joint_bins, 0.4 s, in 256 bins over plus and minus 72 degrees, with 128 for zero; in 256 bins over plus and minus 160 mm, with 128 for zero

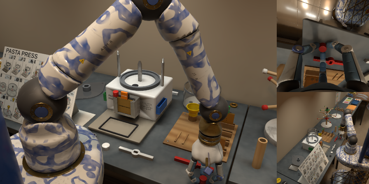R joints 63 43 -9 113 15 26 -144, 200 -396 21, 0 1 -100, 49 87 1, 25, tips 0 -19 146, 18 10 146, -19 11 147. Torso joints 570. Base. Camera -427 -347 654, 85 20 -48, 22 -97 -2

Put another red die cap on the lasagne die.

128 128 128 128 128 128 128 8 128 130 126 125 127 126 133 125 126 128 128 128 128
